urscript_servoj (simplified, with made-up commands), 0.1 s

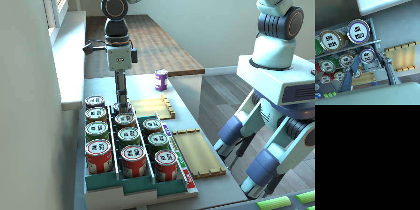R joints -23 40 -22 88 18 55 -4, 576 78 916, 0 1 -100, -1 -100 -1, 60. Torso joints 343. Base. Camera 635 792 1299, -20 -85 -48, -97 23 0
servoj([-0.4013, 0.7047, -0.3847, 1.5387, 0.3089, 0.9606, -0.0740])
rq_move(144)
set_torso([0.343])
set_base([0.000, 0.000, 0.0000])

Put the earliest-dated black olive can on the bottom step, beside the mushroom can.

servoj([-0.4053, 0.6619, -0.3954, 1.5223, 0.2889, 1.0177, -0.0630])
